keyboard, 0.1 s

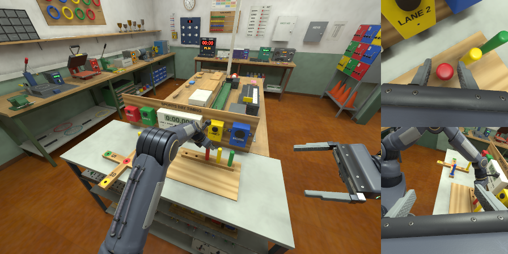R 291 303 236, -89 35 30, 20 -30 93, 110. L 112 586 624, 50 79 34, 56 0 -83, 48. Base. Camera 733, 0 59 81, 100 0 0

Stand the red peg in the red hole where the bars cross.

L> x40
